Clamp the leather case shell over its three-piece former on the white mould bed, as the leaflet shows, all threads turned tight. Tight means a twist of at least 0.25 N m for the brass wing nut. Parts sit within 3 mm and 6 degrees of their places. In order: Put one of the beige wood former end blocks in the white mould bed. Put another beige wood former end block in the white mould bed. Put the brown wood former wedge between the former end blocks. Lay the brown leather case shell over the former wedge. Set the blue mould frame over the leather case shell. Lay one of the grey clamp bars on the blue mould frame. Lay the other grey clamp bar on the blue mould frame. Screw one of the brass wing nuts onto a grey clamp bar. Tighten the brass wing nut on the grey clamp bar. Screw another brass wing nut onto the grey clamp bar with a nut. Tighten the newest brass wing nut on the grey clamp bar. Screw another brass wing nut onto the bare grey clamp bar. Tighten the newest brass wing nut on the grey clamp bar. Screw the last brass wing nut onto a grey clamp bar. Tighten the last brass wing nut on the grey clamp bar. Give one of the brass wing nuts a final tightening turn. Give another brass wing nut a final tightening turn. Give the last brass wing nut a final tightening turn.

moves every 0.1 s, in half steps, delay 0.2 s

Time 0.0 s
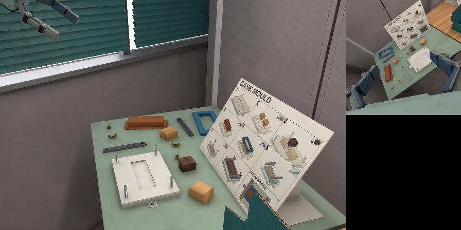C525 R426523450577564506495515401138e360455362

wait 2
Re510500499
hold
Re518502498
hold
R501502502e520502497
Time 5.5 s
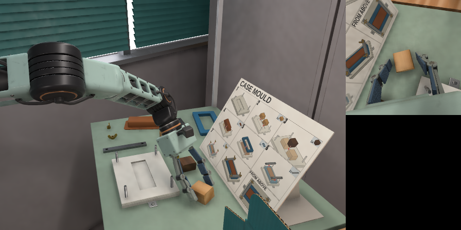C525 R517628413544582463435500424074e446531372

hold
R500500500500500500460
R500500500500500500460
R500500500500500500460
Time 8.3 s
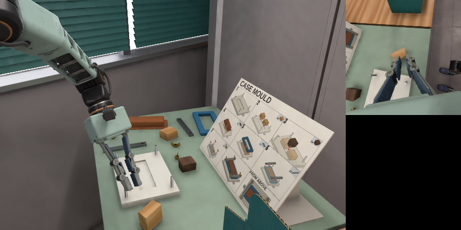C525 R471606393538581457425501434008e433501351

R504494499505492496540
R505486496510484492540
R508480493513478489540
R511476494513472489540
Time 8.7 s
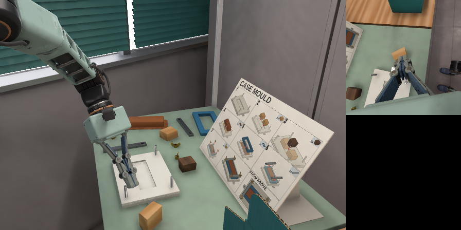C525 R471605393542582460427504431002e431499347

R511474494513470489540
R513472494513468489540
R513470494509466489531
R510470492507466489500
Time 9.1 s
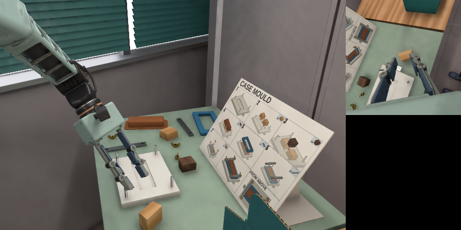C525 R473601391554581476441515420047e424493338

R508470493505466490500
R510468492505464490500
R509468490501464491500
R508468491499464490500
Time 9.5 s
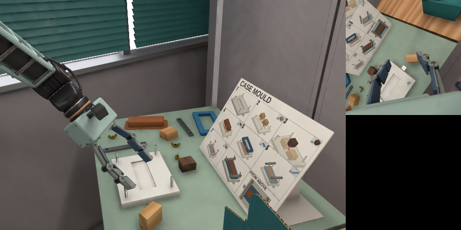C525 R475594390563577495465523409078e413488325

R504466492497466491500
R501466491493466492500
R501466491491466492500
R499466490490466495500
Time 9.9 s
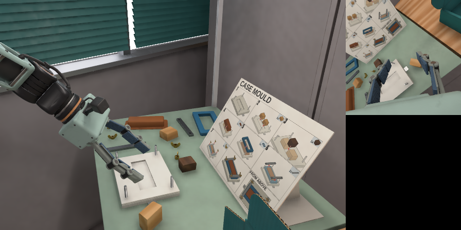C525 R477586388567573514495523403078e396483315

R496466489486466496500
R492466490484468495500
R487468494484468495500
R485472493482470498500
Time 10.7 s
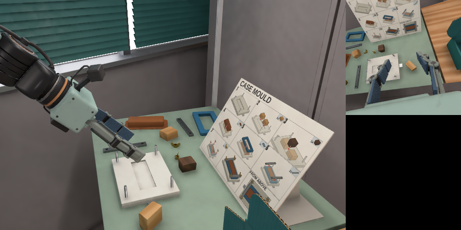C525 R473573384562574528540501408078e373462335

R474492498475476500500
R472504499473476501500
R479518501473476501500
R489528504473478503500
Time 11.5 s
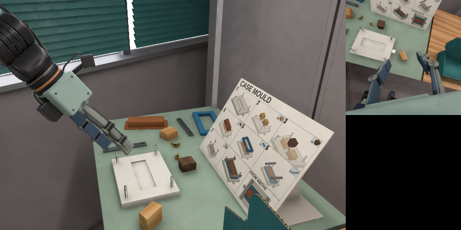C525 R464575384552584517570470435078e365455368

R504530505471480502500
R506530504469480502500
R506528506470480504500
R505528509470480504500
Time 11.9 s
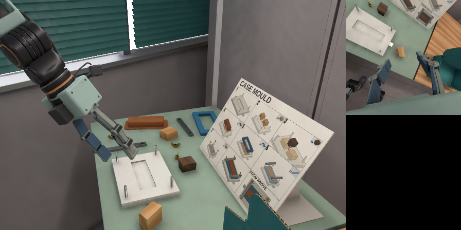C525 R465582385549587506579459455078e370458386

R504528505472482503500
R506528504472480503500
R506528506470480504500
R506526506469480502500
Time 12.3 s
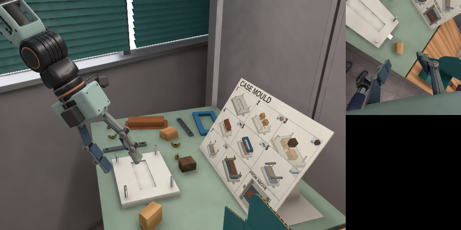C525 R467589387546589492586454480078e374466407

R506526506472480503500
R506528506472480503500
R508528504472478503500
R506526506472478505500
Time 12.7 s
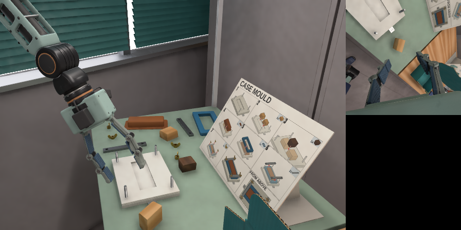C525 R468594388546587480589454502078e374473419

R506526506472478505500
R506526506472478505500
R506526504472476505500
R508526504475476507500
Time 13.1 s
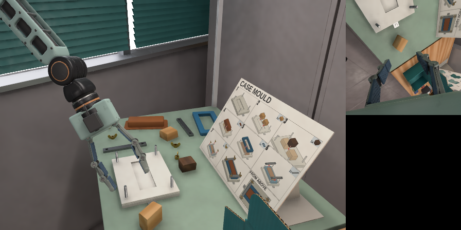C525 R469600389546583470588460526078e374484431

R508528506475476507500
R508528506475474507500e495548535
R508526504477474506500e497542528
R507526502479474507500e501534521
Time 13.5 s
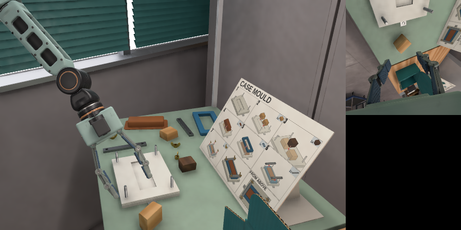C525 R471606390549579462583472548078e374494440

R508526504480472509500
R508524504480472509500
R507524502482474508500
R507522502486478507500
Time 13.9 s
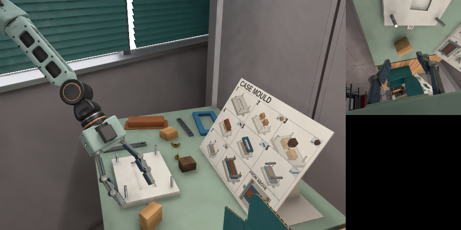C525 R473613391553574459570489570078e374504445

R510526499489484506500
R511530496495492504500
R508522497
hold
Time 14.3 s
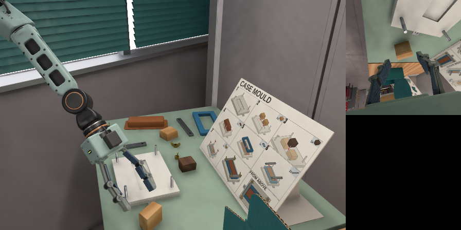C525 R475618391555573459560500580078e379507446

R500500500
hold
hold
R505510496
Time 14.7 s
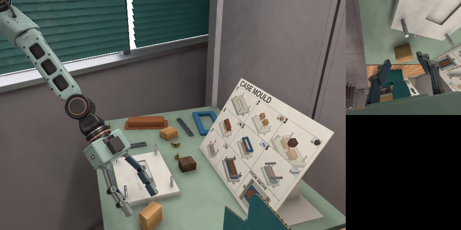C525 R476620391555573459560500580078e380508446

R511524494500498500500
R514532491
R512532492
R509526495
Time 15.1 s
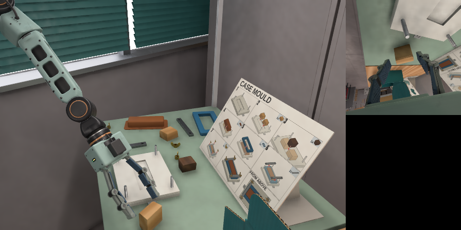C525 R477624390555573460559500581078e384510446

R509520495
R505512496
hold
hold
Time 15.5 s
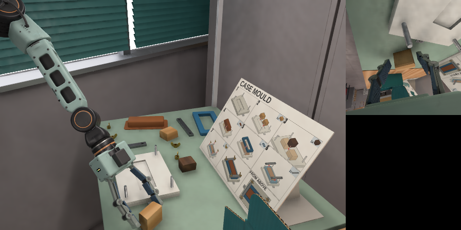C525 R479628388555573460559500581078e388513445

R500500500501500502460
R500500500501500502460
R500500500500500500460
R500500500500500500460
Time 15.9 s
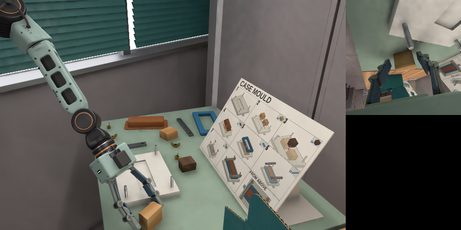C525 R479629388555573460559500581075e389513445

R500500500500500500490
R500500500500500500490
R500498500500500500490
R500480500500502500500
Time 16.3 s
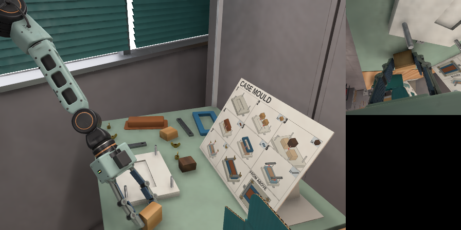C525 R479629388555574460559500581056e389512445

R500458500
R498462501503502501500
hold
R502498499
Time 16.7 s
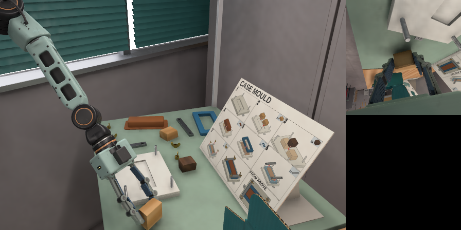C525 R479625388554574460560500580056e387509444

hold
hold
hold
R500486500501506502500
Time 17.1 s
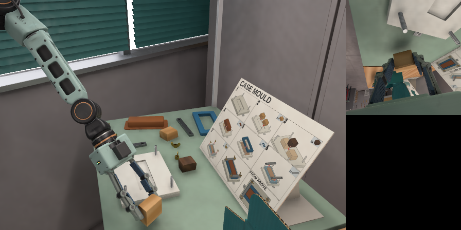C525 R479623388554574460560500580056e387507443

R498470501504512505500e484492501
R498470501508518510500e493490498
R498476501511524513500e503496497
R499478503513528514500e512494492
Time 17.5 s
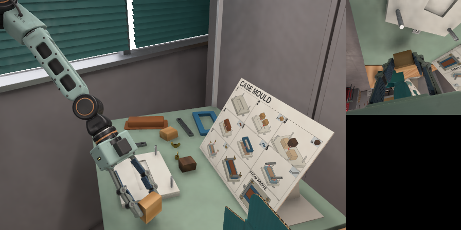C525 R479619388549577459565500576056e385506443

R497478503515530514500e519490487
R498478505517530513500e525490485
R498480507519530512500
R497482510518530511500
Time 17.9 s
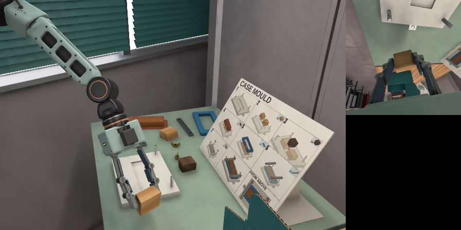C525 R478614389534584458578500563056e387504442

R496482512518530511500
R495484516520528508500
R494486519520530508500
R492490520522530507500
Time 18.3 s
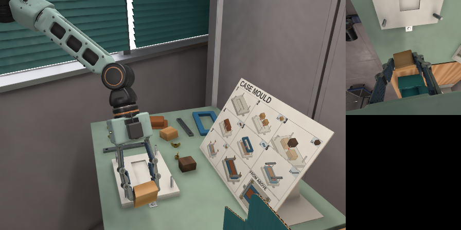C525 R478610391517592465590500543056e393502438

R494492519521528506500
R494492521521530506500
R493494522520530504500
R493496523522530501500
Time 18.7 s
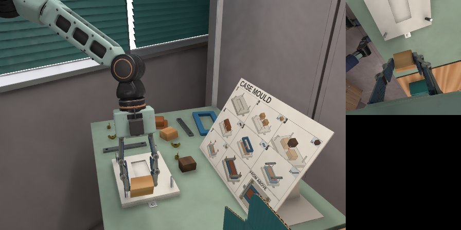C525 R476608396505598479598500519056e398498432

R493498523523530500500
R493500523523530500500
R493500523521528499500
R493500523520530497500
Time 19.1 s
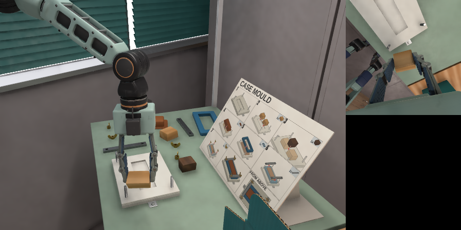C525 R475607401500600494600499496056e401494427

R493502523522530497500e499484485
R494502521521528495500e497484486
R495502523521530493500e493480486
R495502523521530493500e491480486
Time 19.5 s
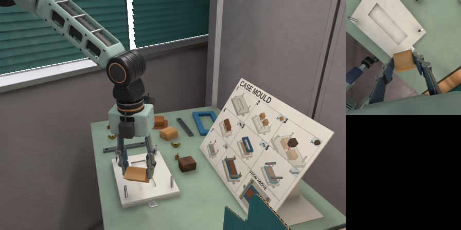C525 R473608406503599510597500474056e401491424

R495504523520530491500
R497504522520530489500
R497506522520530489500
R495506523518530490500
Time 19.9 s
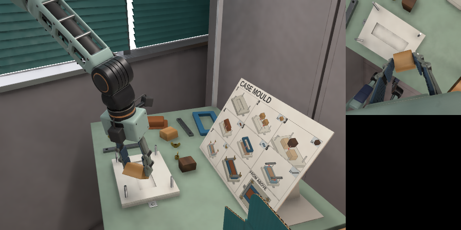C525 R472608411513596523588499453056e398486421

R497508522517530488500
R497508522516528486500
R498510520516528486500e488498508
R500512519514530485500
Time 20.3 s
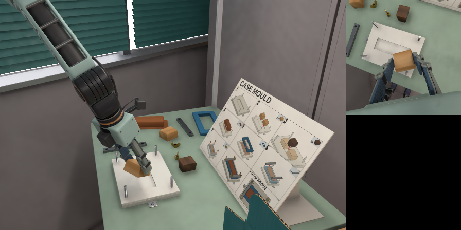C525 R472610416528591531575499434056e396483419

R502514518513530483500
R501516515513530483500
R504518511513530483500
R506518511511530482500
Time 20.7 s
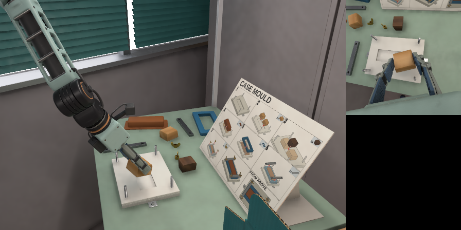C525 R472612420544584533561499420056e393484423

R507518508508530480500
R506516504509526482500
R505516502507522485500
R507522502503514490500
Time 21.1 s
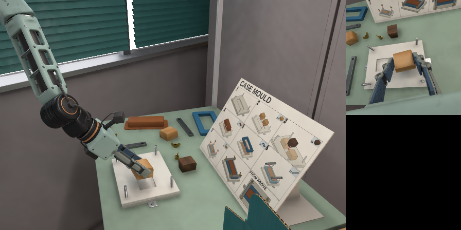C525 R473617422561574527541499409056e388494435

R510528503501508496500
R507520502
hold
hold
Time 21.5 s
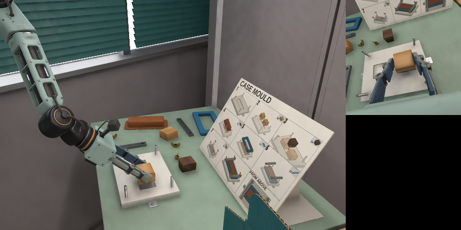C525 R474622422570568522530499405056e384506444

hold
R500510500502500495500
R498518501506500492500
R498516501504498492500
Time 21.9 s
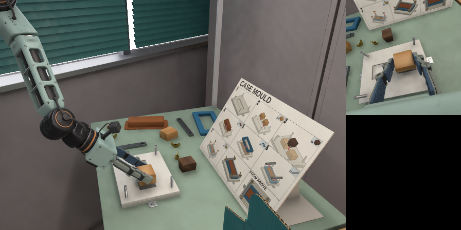C525 R474622422570568522530500405056e384506444

R500510500502498495500
R500506500
R498504501499500503500
R498506501498500507500
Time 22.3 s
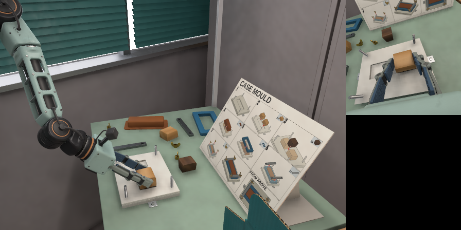C525 R474625422573564524531501405056e384513447

R500508500497500510500
R502506499498500507500
R502502499499500504500
R502504499
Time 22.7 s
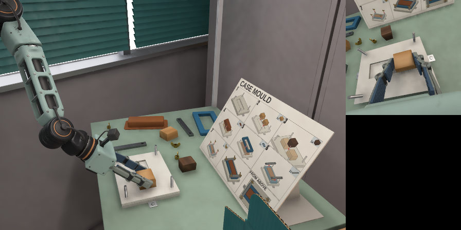C525 R474627422570567523531501405056e385512446

R501504497
hold
hold
R502504499499500503518
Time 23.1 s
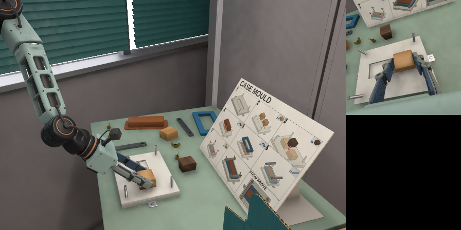C525 R474627422570568523531501405056e386511445

hold
hold
hold
hold
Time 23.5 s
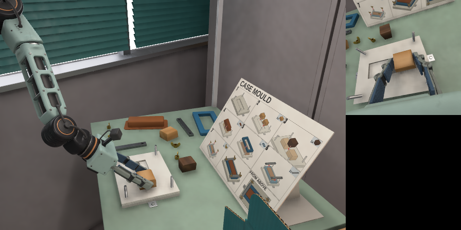C525 R474627422569569523531501405064e387511445

hold
R500488500
R497464499
R497444499
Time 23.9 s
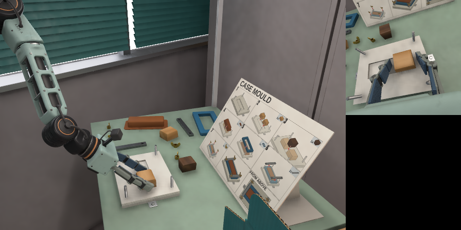C525 R475627422569569523531501405074e387510445

R499438498
R502442499
R500452500
R500470500
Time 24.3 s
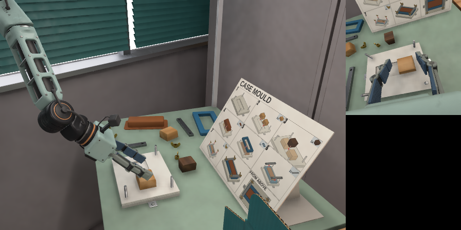C525 R474615422569569523531501405074e384500441

R500486500
hold
hold
hold
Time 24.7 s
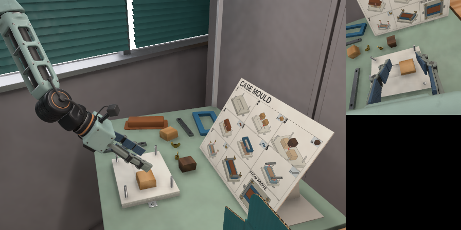C525 R474610422569569523531501405074e381492436

B502501500
B507506501
B513512502
B520518502
B527523503
B533528504
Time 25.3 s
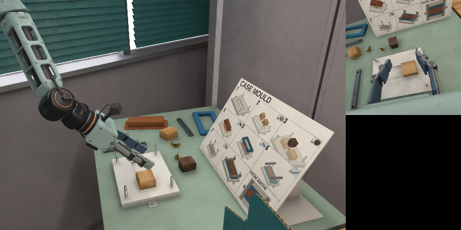C525 R477610427569569523531501405074e384492442

B537531504
B540534504
B542536504
B541536505
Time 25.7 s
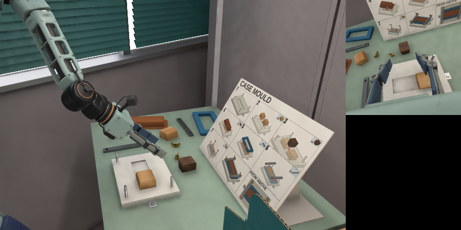C525 R485610441568569524532501405074e392492454

B539534505
B537532504
B534528503
R500500500 B530525503
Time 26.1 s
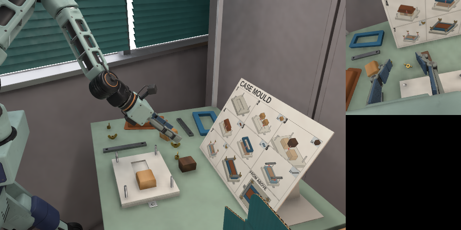C525 R499610466568569525534501406074e406492479

B524520503
B517515502
B510509501
hold
